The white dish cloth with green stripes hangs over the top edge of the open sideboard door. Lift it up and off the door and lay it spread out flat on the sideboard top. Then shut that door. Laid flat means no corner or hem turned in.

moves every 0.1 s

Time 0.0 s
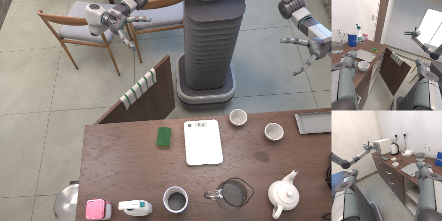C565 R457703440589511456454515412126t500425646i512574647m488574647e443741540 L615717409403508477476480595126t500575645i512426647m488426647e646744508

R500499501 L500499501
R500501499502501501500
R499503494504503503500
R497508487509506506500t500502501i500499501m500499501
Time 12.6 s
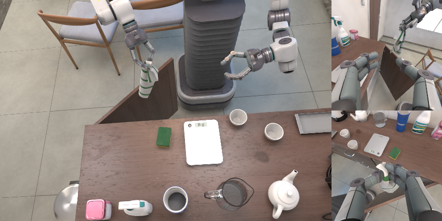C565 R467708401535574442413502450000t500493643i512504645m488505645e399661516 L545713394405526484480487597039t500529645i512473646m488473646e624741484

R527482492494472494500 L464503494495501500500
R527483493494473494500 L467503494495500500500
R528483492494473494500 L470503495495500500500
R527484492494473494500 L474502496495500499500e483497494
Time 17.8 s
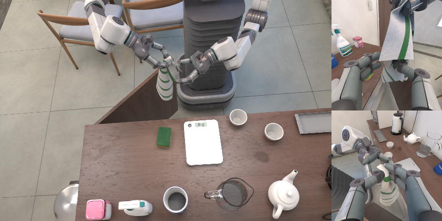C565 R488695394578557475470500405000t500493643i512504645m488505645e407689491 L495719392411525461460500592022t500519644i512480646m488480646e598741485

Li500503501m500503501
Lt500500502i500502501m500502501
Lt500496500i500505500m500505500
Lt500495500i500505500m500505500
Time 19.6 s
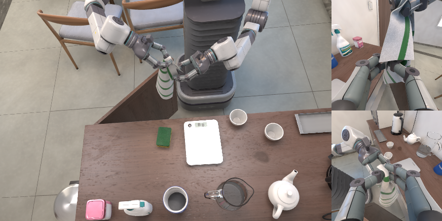C565 R488695394578557475470500405000t500493643i512504645m488505645e407689491 L495719392411525461460500592000t500505646i512496648m488498647e597741485

hold
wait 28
Rm500485492
Rt500512495i500491496m500490495
Rt500501500i500502500m500501499
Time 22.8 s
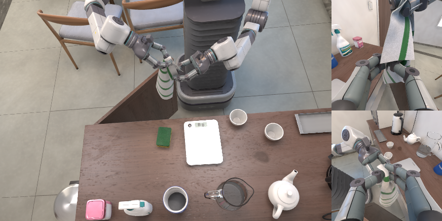C565 R488695394578557475470500405000t500493643i512504645m488505645e407689491 L495719392411525461460500592000t500505646i512496648m488498647e597741485

Rt500493502i500509501m500508501
Rt500491502i500510501m500509501
Rt500491503i500509502m500508502
Rt500495501i500505501m500505501
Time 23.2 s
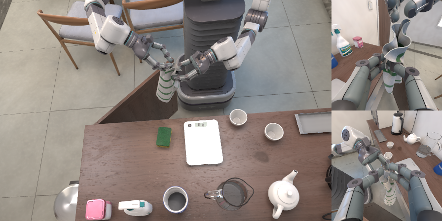C565 R488695394578557475470500405012t500485645i512514647m488514647e407689491 L495719392411525461460500592000t500505646i512496648m488498647e597741485

R500499502t500494500i500506500m500506500 L501497501
R499499502t500497500i500503500m500503500 L502496501500499500500
R496498503t500493500i500507500m500507500 L503492500500497500500
R492497504t500497500i500503500m500503500 L505488499500495500500
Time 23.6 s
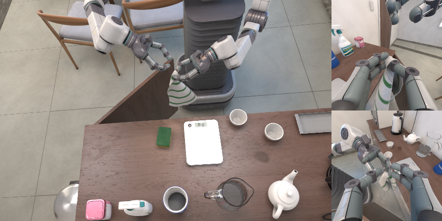C565 R487695394578557475470500405021t500480645i512519647m488518647e406688492 L495718391412525460458500591000t500505646i512496648m488498647e597741485

R487496506t500493500i500507500m500507500 L507483498501493499500
R483497506499501500500t500498500i500503500m500503500 L508478497502491498500
R484499505499503500500t500495500i500506500m500506500 L509473495503488498500e502493488
R487504504499505499500t500498500i500503500m500503500 L510469494503485498500e507489482
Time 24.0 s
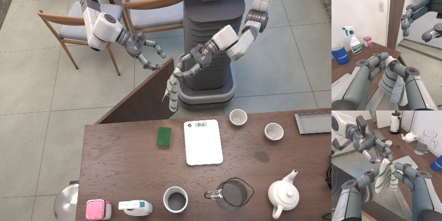C565 R480695396578557473467500406034t500474645i512525647m488525647e403685497 L499708389420528447444498583000t500505646i512496648m488498647e598740483

R492509501499508497500t500496500i500504500m500504500 L512466494504482497500e508485477
R496513499498511497500i500502500 L513463493505480496500e504480473
R500514498498512497500 L511465494505480497500e505475468
R502514497497512496500 L509467495504481497500e521461455
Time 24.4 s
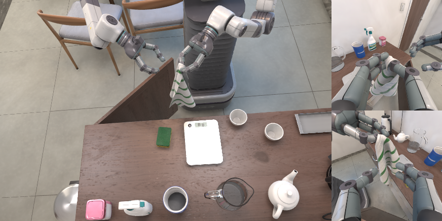C565 R478701395575552460453499412039t500471646i512528647m488528647e400679505 L503694385439536429424497565000t500505646i512496648m488499647e600732472

R504515497497512496500 L509469495504482497500e535441443
R505516496497514496500 L513465492505480497500e531424442
R505517496497514496500 L514465491506478497500e513423454
R504516497497513496500 L512465492505479497500e496434469
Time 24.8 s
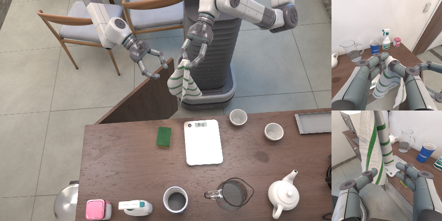C565 R479708392568546444437499422040t500471646i512528647m488528647e399672510 L509681380464543417408498539000t500505646i512496648m488499647e611705450

R502514498498512496500 L509469494504482497500e488449481
R501510498498509497500 L506476497503487498500e487464489
R502506499499506498500 L505484498502491499500e490477494
L504493499
